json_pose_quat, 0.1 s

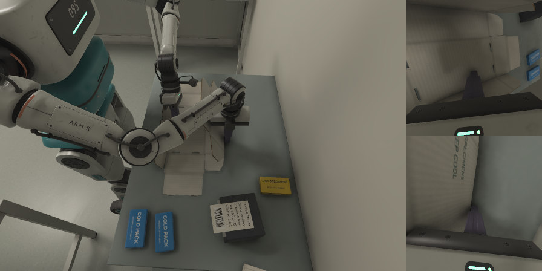R 558 -86 13, 5 0 -100, 100 0 5, 0. L 364 -61 17, 10 -47 -88, -4 -88 47, 0. Base. Camera 474 -518 703, -1 54 -84, 100 3 0
{"right": {"position": [0.558, -0.086, 0.013], "rotation": [0.017, 0.708, 0.706, 0.017], "gripper": 0.000}, "left": {"position": [0.364, -0.061, 0.017], "rotation": [0.243, 0.969, -0.010, 0.053], "gripper": 0.000}, "base": [0.000, 0.000, 0.000]}

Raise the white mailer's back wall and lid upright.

{"right": {"position": [0.549, -0.086, 0.011], "rotation": [0.018, 0.708, 0.706, 0.017]}, "left": {"position": [0.365, -0.061, 0.011], "rotation": [0.241, 0.969, -0.007, 0.054]}}
